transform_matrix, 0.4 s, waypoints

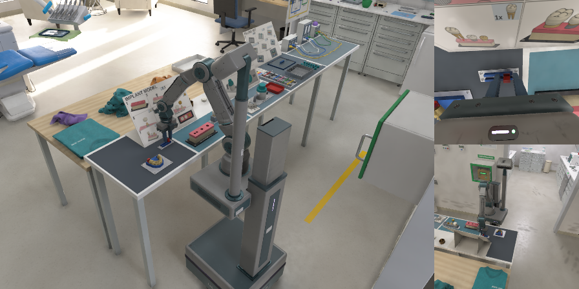R 482 107 34, 0 0 -100, 10 -100 0, 28. Base. Camera -815 1037 1179, 56 -57 -60, -70 -71 3
matrix: 0.995 0.098 -0.003 0.482 0.098 -0.995 0.001 0.107 -0.003 -0.002 -1.000 0.034; gripper: 0.028
base: 0.000 0.000 0.000

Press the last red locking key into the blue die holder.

matrix: 0.995 0.098 -0.003 0.482 0.098 -0.995 0.001 0.108 -0.003 -0.002 -1.000 0.037; gripper: 0.000
